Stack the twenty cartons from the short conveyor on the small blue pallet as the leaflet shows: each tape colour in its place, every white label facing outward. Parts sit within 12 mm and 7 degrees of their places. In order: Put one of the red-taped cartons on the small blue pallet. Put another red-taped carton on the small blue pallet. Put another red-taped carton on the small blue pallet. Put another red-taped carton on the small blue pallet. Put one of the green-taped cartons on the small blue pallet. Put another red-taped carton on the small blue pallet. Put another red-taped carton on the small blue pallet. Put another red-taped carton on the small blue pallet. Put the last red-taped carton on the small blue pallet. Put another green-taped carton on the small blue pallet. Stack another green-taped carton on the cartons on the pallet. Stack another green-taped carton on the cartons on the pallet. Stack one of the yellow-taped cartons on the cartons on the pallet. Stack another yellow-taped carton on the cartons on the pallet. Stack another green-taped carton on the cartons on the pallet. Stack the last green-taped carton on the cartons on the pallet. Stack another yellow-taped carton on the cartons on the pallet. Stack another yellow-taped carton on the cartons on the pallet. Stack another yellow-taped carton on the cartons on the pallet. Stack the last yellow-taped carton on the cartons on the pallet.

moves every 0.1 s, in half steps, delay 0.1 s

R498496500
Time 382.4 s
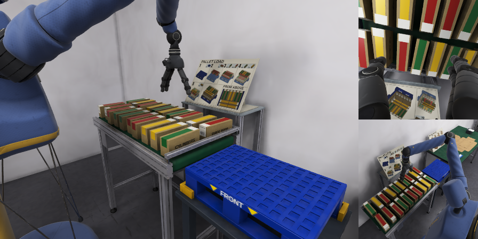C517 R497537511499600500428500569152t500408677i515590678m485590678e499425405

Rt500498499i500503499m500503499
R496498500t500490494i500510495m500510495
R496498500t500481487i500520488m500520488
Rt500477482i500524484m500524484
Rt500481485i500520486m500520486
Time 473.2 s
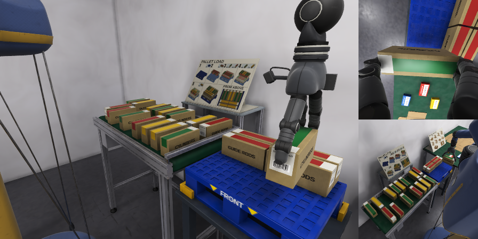C517 R572545347499600500573500568152t500403673i515597674m485596674e488410298

R507516490498506498500
R500508502
R498502502
hold
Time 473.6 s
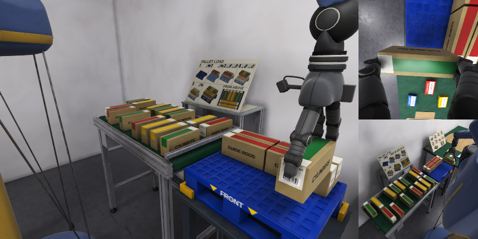C517 R574549344500600500577500564152t500403673i515597674m485596674e489411299

hold
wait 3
R498496504
R498496506
hold
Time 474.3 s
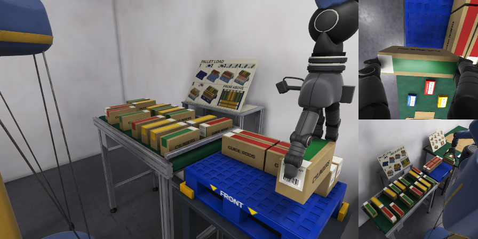C517 R574549345500600500576500565152t500403673i515597674m485596674e489411299

R498494502
hold
hold
R498504500
R498516500
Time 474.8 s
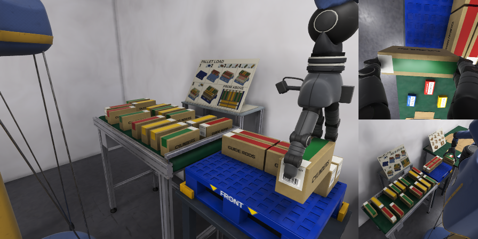C517 R574550345500600500576500565152t500403673i515597674m485596674e489411300

R496534502500502500500e515522515
R496550500e521528521
R498562500e528532526
R498564500500502500500
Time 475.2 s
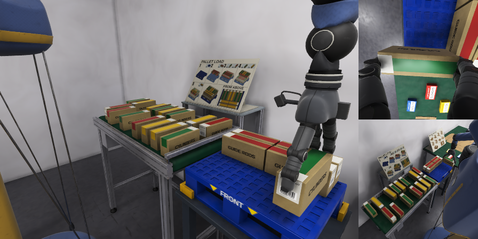C517 R574561345500600500577500564152t500403673i515597674m485596674e492415303

R496554500
R496542500
R496526500
R496516500
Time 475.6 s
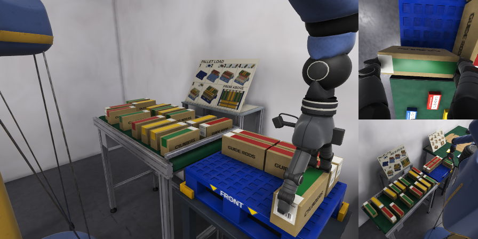C517 R574572344499600500578501563152t500403673i515597674m485596674e495419306

R498506502
R498502502
hold
hold
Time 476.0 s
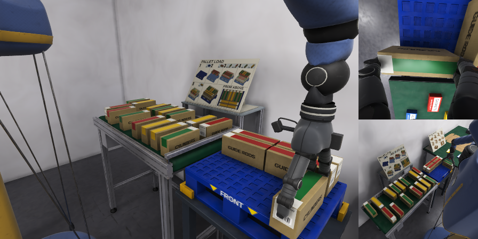C517 R574573344499600500578501563152t500403673i515597674m485596674e496419307

Rt500516506i500486505m500490504
R498498502t500501500i500500501m500500501
R498496502t500499499i500501499m500501499
Rt500498499i500502499m500502499
Rt500498499i500502498m500502498
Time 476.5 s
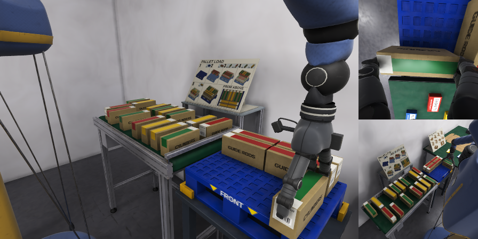C517 R574573345500600500577500563152t500400671i515600672m485599672e496419306

R498492502t500492494i500506495m500507494
R496490500502500496500t500492495i500507495m500510493
R496490500506500494500t500493495i500505496m500507495
R496488498509500489500t500498499i500502499m500502500
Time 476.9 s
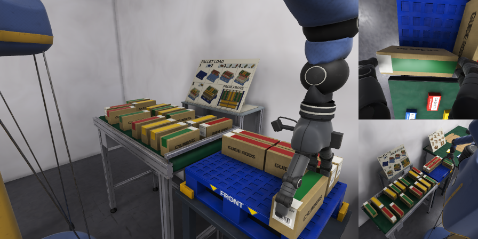C517 R574572344502600502577497563152t500391666i515606668m485608666e493419304

R498486502513500485500t500501501m500498502
R504486508511500487500m500498502e468518476
R513490515508500492500e490518495
R523494523e515514515
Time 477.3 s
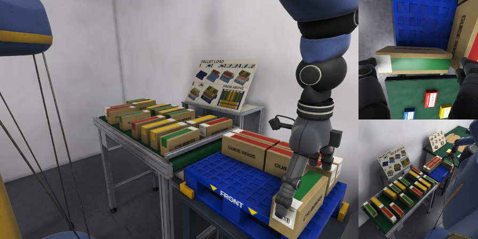C517 R576570346510599509577487563152t500392666i515606668m485606668e486421298

R528498524
R523498523
R515496515
R504490508t500502501
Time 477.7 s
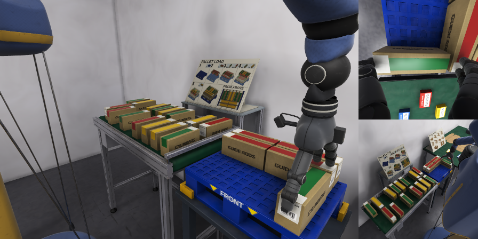C517 R581570350510599509577486563152t500391666i515606668m485606668e490421302

R494484498
R490474495
R490468495
R492474496t500499500
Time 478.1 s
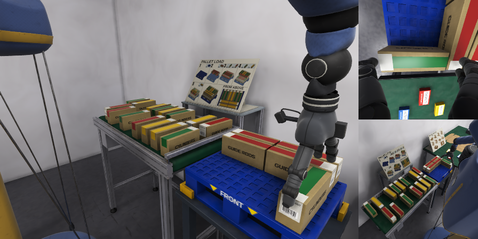C517 R580565349511599509577486563152t500393667i515606668m485606668e488419300

R496486498
R498494500
hold
hold
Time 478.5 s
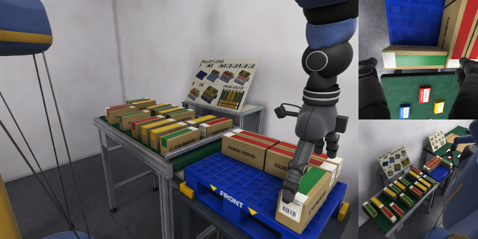C517 R579564349511599509577486563152t500392667i515606668m485606668e488418299

hold
hold
R498496500
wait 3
R498488502498500500500t500503502i500498502m500498502
R494478504498498502500
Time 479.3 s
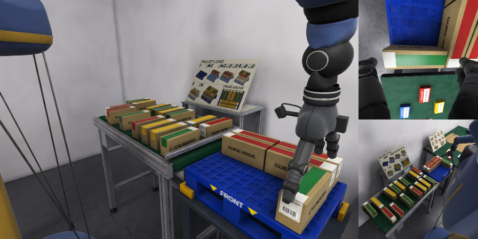C517 R579563349510599509577486563152t500392667i515606668m485606668e488418299

R485468515496492504500t500502501
R472464532496482504500e510484507
R455466559496464502500e510484507
R436476576496450504500e517478513
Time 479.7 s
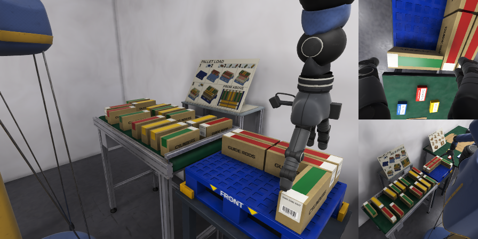C517 R574557355507599508567489573152t500394668i515604670m485604670e487414298

R424486595496440504500e529478522
R416494601498436502500e534482526
R412498607498432502500e534486530
R410498610498430502500e540488536
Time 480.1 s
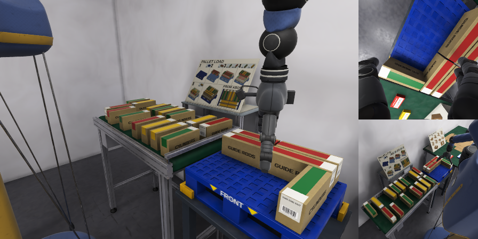C517 R557555375503600507527492596152t500394668i515604670m485604670e492409302

R412496609498432502500e549488545
R410500606498432502500e551494549
R412494609500432500500e551494553
R412498607498432500500e558498561
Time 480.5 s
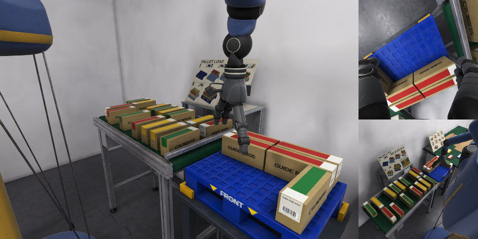C517 R538555398499600506477494597152t500394668i515604670m485604670e501407311

R412496607498432500500e562500570
R410498606498432500500e565502578
R410496604498432500500e565504586
R410496606498432500500e568508598
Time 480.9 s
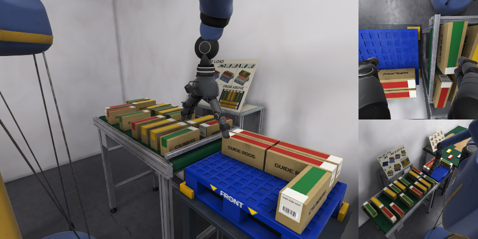C517 R519555420498600503433496574152t500394668i515604670m485604670e514407328

R410496608500432500500e565512610
R410496606500432500500
R410496606500432500500
R410496604500432498500
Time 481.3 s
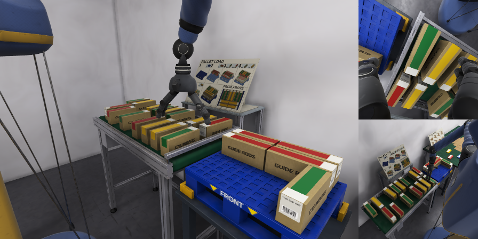C517 R500555442497600501405497532152t500394668i515604670m485604670e528410354

R412496603500434498500
R412496601500434498500e542512658
R416496597500438498500
R418496597500438498500
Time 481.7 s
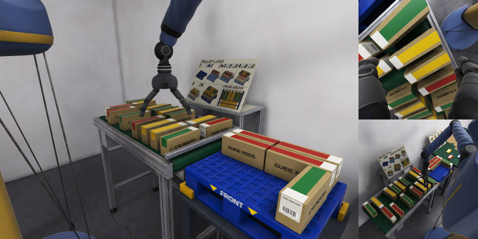C517 R483555464499600500401499484152t500394668i515604670m485604670e537413388

R417498593500438500500
R419500591500440500500e501510652
R431504578502450498500
R448508561502462498500
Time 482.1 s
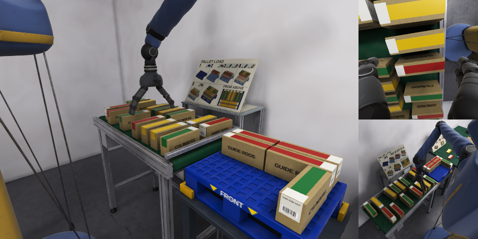C517 R466556483500600500417500444152t500394668i515604670m485604670e537416422

R468510534502476500500
R485508513502488502500
R494506502
R496502498500500500500
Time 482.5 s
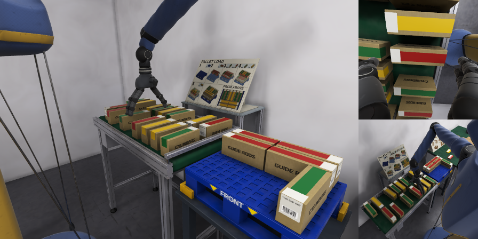C517 R462558487500600500424500435152t500394668i515604670m485604670e536418429

hold
hold
R498506500
R498516498
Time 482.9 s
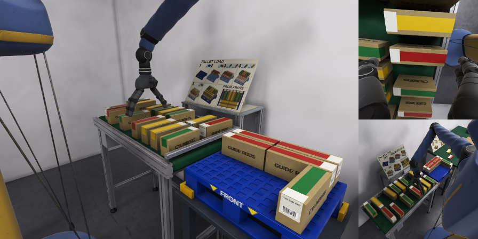C517 R462559487500600500424500435152t500394668i515604670m485604670e536419430

R496532496
R496542496
R496546498e494526506
R498544500e496520506
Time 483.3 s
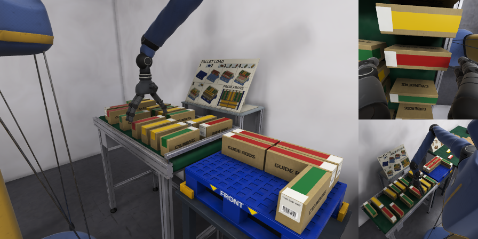C517 R462568487500600500424500435152t500394668i515604670m485604670e535423432

R498534500
R498520498
R496508498
hold
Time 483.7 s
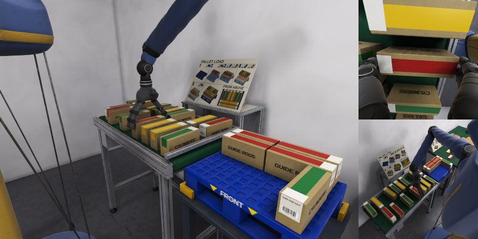C517 R462573487500600500424500435152t500394668i515604670m485604670e534426433

hold
hold
R498498500t500509506i500490506m500490506
Rt500512508i500487508m500486508
Rt500512507i500487507
